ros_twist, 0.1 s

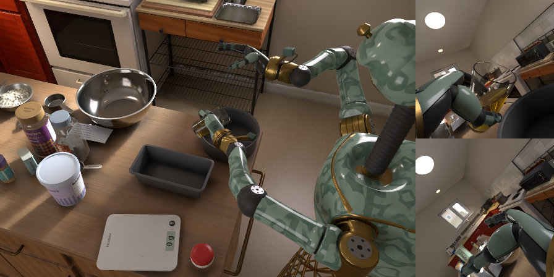R 456 -208 411, 85 52 9, 52 -85 -3, 81, tips 13 -10 103, 18 89 104, 3 90 105. L 505 -214 139, 38 -58 -72, -68 35 -64, 47, tips 13 -9 105, 17 -69 105, 4 -70 105. Camera 265 560 947, 20 -65 -74, -95 -30 0

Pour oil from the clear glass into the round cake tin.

right_twist: {linear: {x: 0.000, y: 0.000, z: 0.000}, angular: {x: 0.00, y: 0.00, z: 0.00}}
right_gripper: {position: 0.081}
right_thumb: {thumb_x: 0.000, thumb_y: 0.000, thumb_z: 0.000}
right_index: {index_x: 0.000, index_y: 0.000, index_z: 0.000}
right_middle: {middle_x: 0.000, middle_y: 0.000, middle_z: 0.000}
left_twist: {linear: {x: 0.002, y: 0.003, z: -0.018}, angular: {x: 0.25, y: -0.41, z: 0.00}}
left_gripper: {position: 0.033}
left_thumb: {thumb_x: 0.000, thumb_y: 0.000, thumb_z: 0.000}
left_index: {index_x: 0.000, index_y: 0.000, index_z: 0.000}
left_middle: {middle_x: 0.000, middle_y: 0.000, middle_z: 0.000}
